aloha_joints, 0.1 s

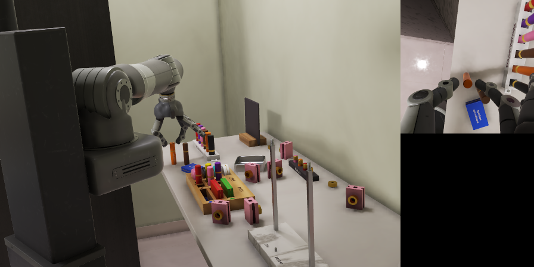R joints -26 90 72 30 129 -82 -76, 676 554 102, 13 17 -98, 91 -41 5, 34, tips 0 -30 176, 30 125 157, 0 27 178, -30 124 157. Torso joints 825. Base. Camera -485 -940 593, 64 73 -24, 73 -67 -8
[-0.462, 1.565, 1.263, 0.531, 2.243, -1.435, -1.333, 0.22, 0.000, -0.030, 0.176, 0.030, 0.125, 0.157, 0.000, 0.027, 0.178, -0.030, 0.124, 0.157, 0.825, 0.000, 0.000, 0.000]

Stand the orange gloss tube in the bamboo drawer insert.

[-0.463, 1.576, 1.259, 0.528, 2.234, -1.421, -1.338, 0.22, 0.000, -0.030, 0.176, 0.030, 0.124, 0.157, 0.000, 0.027, 0.178, -0.030, 0.124, 0.157, 0.825, 0.000, 0.000, 0.000]
